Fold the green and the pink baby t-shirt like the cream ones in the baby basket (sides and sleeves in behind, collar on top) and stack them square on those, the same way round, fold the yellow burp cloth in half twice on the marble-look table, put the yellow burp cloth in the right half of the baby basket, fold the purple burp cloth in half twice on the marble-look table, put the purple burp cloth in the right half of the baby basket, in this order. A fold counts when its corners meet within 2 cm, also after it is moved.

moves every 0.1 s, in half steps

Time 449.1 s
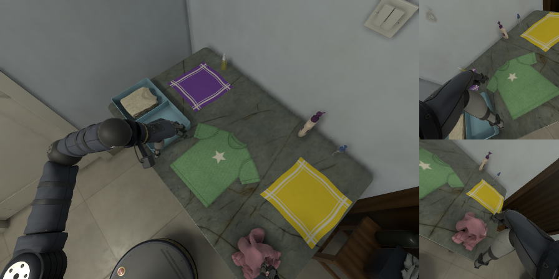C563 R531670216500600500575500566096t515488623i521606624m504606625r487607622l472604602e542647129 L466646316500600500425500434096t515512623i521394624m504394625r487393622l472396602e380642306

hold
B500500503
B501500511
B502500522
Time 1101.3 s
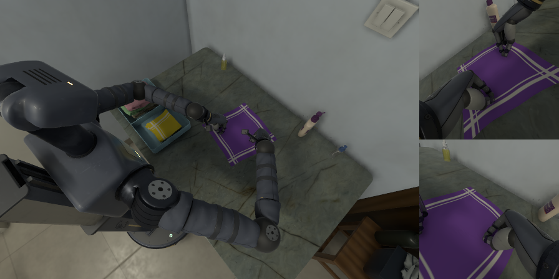C563 R551715355472594519555500583000t517541624i517551626m507545565r490542558l478542553e540656247 L512715365509598481410500456000t514458624i517448626m506457569r490459561l478460555e413674400

R507514488 L507502495m500500498r500499498l500499498
L505502497t502490497m500500497r500499497
R504514493 Lt503489497i502511496m500500497l501499498
Lm500499498r500499498
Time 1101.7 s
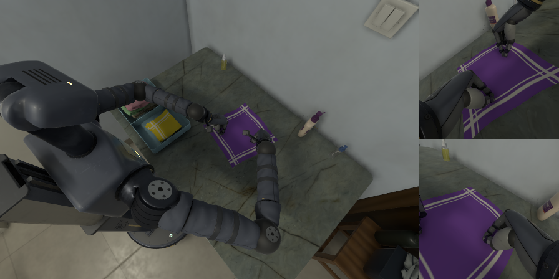C563 R552715354472594519555500583000t517541624i517551626m507545565r490542558l478542553e540656247 L513715364509598481410500456000t513458625i517448626m506456566r490458559l478459553e414674399

hold
Li501511496
hold
Lt502490497
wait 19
L506502508
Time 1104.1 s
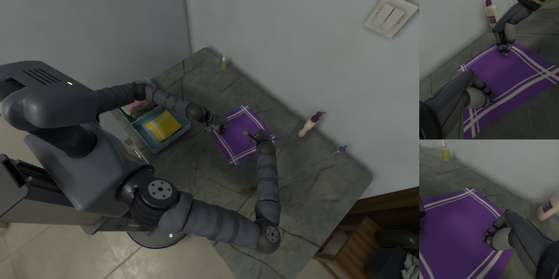C563 R552715354472594519555500583000t517541624i517552626m507545565r490542558l478542553e540656247 L513715364509598481410500456000t513458625i518449626m506455565r490458558l479459553e414674399

L510500516
L513500522
L513502524
R501512496 L510504519
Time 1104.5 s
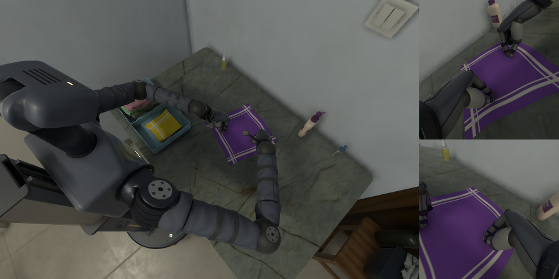C563 R552715354472594519555500583000t517541624i517552626m507545565r490542558l478542553e540656247 L515715369509598481410500456000t513458625i518449626m506455565r490458558l479459553e415673400

L507504511
L503506505
R501510496
hold
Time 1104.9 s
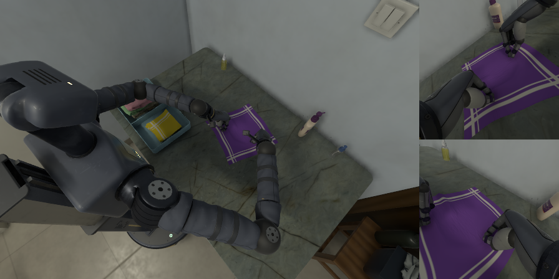C563 R552715354472594519555500583000t517541624i517552626m507545565r490542558l478542553e540656246 L516715370509598481410500456000t513458625i518449626m506455565r490458558l479459553e415673400

L500508500
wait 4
B496500500
B487500500
B474500500
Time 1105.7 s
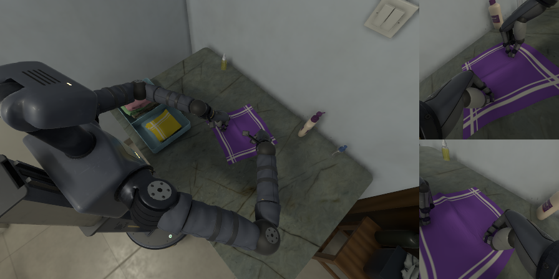C563 R551715353472594519556500583000t516542624i517552626m507545565r490542558l478542553e538656245 L515715368509598481410500456000t513457625i518448626m506455565r490458558l479459553e413673398

B463500500
B453500500
B446500500
B441500500
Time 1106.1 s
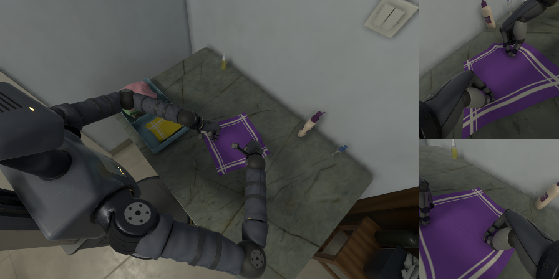C563 R538715337472594519555500583000t516542624i517552626m507545565r490542558l478542553e526656230 L502715353509598481410500456000t513457625i518448626m506455565r490458558l479459553e400673383

B438500500
B437500499
B438500499
B442500500
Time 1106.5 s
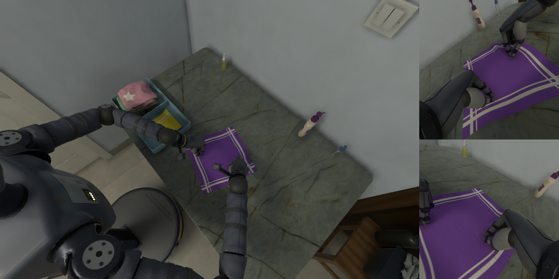C563 R520715316472594519556500583000t516542624i517552626m507545565r490542558l478542553e508656208 L484715331509598481410500456000t513457625i518448626m506455565r490458558l479459553e383673362

B449500500
B457500500
B467500500
B478500500
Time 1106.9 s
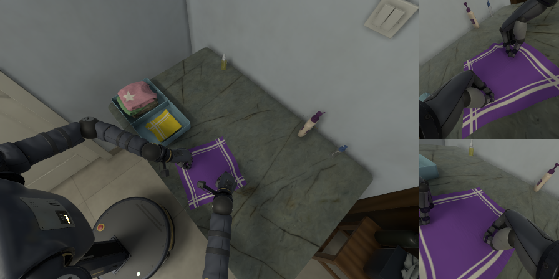C563 R507715300472594519556500583000t516542624i516552626m507545565r490542558l478542553e495656193 L471715316509598481410500456000t513457625i518448626m506455565r490458558l479459553e370673347

B490500500
hold
hold
R503504503500500500500 L503504503 B500500500
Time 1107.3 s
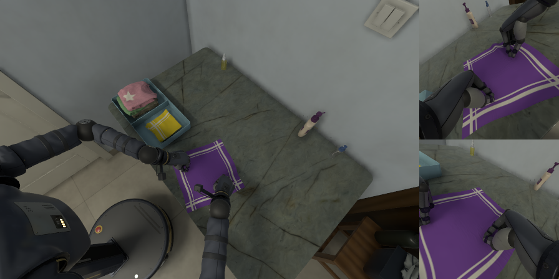C563 R506715298472594519556500583000t516541624i517551626m507545565r490542558l478542553e493656191 L469715314509598481410500456000t513458625i518449626m506455565r490458558l479459553e368673345

L502504501
R502504501
hold
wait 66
R497504500 L497504497
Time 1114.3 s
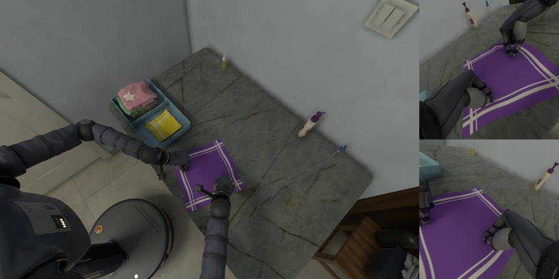C563 R506715299472594519556500583000t516541624i517551626m507545565r490542558l478542553e493656191 L469715314509598481410500456000t513458625i518449626m506455565r490458558l479459553e368673345

R496504499 L494504495
R493504499 L491504492
R490504499 L486504488
R487504497 L483504483
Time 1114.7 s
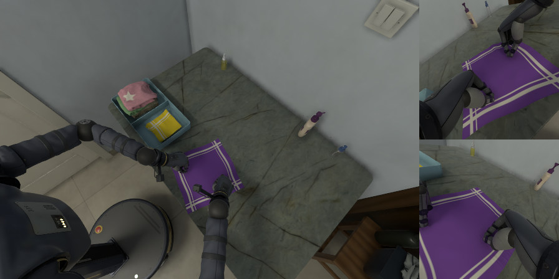C563 R505715298472594519556500583000t516542624i517552626m507545565r490542558l478542553e493656191 L467715312509598481410500456000t513458625i518449626m506455565r490458558l479459553e367673345

R485504496 L480504483
R484504497 L480504483
R484504497 L482504485
R487504497 L481504482
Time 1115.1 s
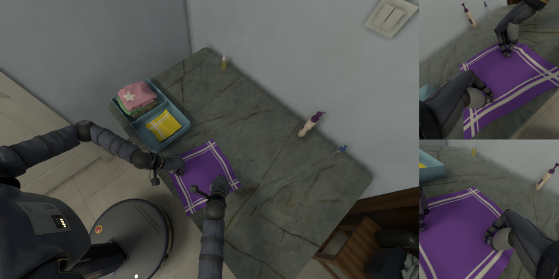C563 R502715298472594519556499583000t516542624i517552626m507545565r490542558l478542553e493656189 L463715309509598481410500456000t513458625i518449626m506455565r490458558l479459553e365675345

R485504496 L481504482
R485502496 L481504482
R487502497 L480504483
R486502498 L480504483
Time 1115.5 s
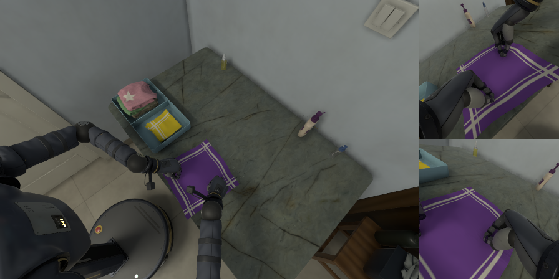C563 R499715297472594519556500583000t516542624i517552626m507545565r490542558l478542553e492656189 L459715305509598481410500456000t513458625i518449626m506455565r490458558l479459553e363676345

R487502497 L480504483
R487502497 L482504485
R488502498 L485504487e496500502
R491502498 L489504488
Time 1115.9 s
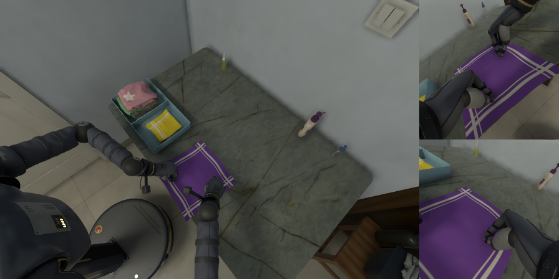C563 R496715297472594519556500583000t516542624i517552626m507545565r490542558l478542553e492656188 L456715302509598481410500456000t513457625i518449626m506455565r490458558l479459553e362677345

L494504492
R497502500 L494504495
hold
L498504499
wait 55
R497504500 L497504497
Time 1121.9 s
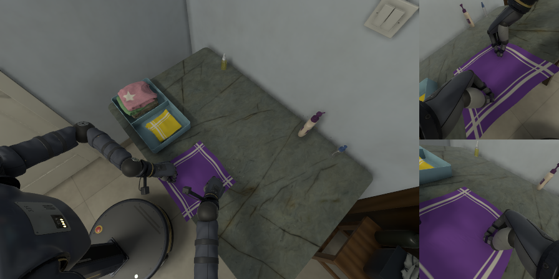C563 R496715296472594519556500583000t515542624i517552626m507545565r490542558l478542553e492656188 L455715301509598481410500456000t513457625i518449626m506455565r490458558l479459553e362677345

R496504499 L494504495
R493504499 L491504492
R493504499 L492504494
L495504496
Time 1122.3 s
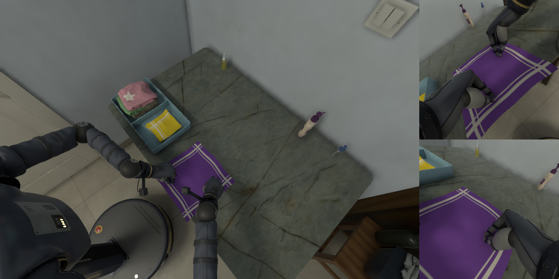C563 R495715296472594519556500583000t515542624i517552626m507545565r490542558l478542553e492656187 L454715300509598481410500456000t513457625i518449626m506455565r490458558l479459553e361678345

R498504499
hold
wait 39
R500498500 L497498500
R498490499 L497490500
